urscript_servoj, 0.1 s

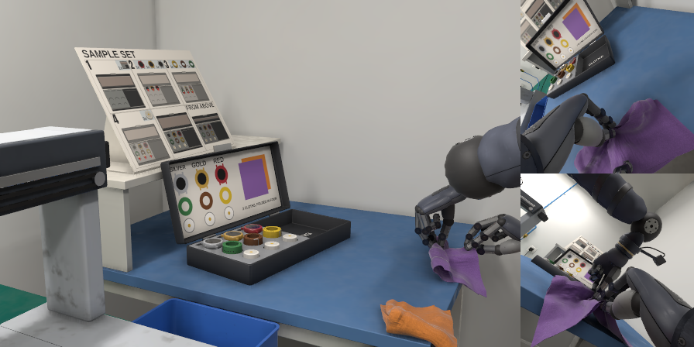R joints -21 2 -4 103 -37 21 38, 482 -134 50, 84 26 -47, 45 13 88, 0, tips 12 40 125, 24 48 125, 4 51 127, -10 43 56, -22 42 51. L joints 62 -7 -85 67 29 -90 96, 552 -111 48, -6 -3 -100, -93 -35 7, 0, tips 14 -38 126, 23 -50 126, 8 -51 126, -10 -43 56, -22 -41 51. Torso joints 766. Base. Camera 27 961 432, 69 -70 -20, -71 -70 0
servoj([-0.3626, 0.0391, -0.0692, 1.8029, -0.6434, 0.3616, 0.6623]) # right
rq_move(255) # right
set_thumb([0.012, 0.040, 0.125]) # right
set_index([0.024, 0.048, 0.125]) # right
set_middle([0.004, 0.051, 0.127]) # right
set_ring([-0.010, 0.043, 0.056]) # right
set_little([-0.022, 0.042, 0.051]) # right
servoj([1.0882, -0.1271, -1.4877, 1.1667, 0.4990, -1.5624, 1.6721]) # left
rq_move(255) # left
set_thumb([0.014, -0.038, 0.126]) # left
set_index([0.023, -0.050, 0.126]) # left
set_middle([0.008, -0.051, 0.126]) # left
set_ring([-0.010, -0.043, 0.056]) # left
set_little([-0.022, -0.041, 0.051]) # left
set_torso([0.766])
set_base([0.000, 0.000, 0.0000])

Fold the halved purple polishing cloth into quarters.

servoj([-0.3618, 0.0528, -0.0763, 1.8250, -0.6439, 0.3393, 0.6752]) # right
set_thumb([0.017, 0.061, 0.117]) # right
set_index([0.021, 0.039, 0.121]) # right
set_middle([0.005, 0.040, 0.121]) # right
set_little([-0.021, 0.041, 0.051]) # right
servoj([1.1225, -0.1244, -1.5059, 1.1646, 0.5560, -1.5518, 1.6686]) # left
set_thumb([0.017, -0.061, 0.117]) # left
set_index([0.021, -0.041, 0.122]) # left
set_middle([0.005, -0.040, 0.121]) # left
set_little([-0.021, -0.041, 0.051]) # left
set_base([0.000, 0.000, -0.0001])
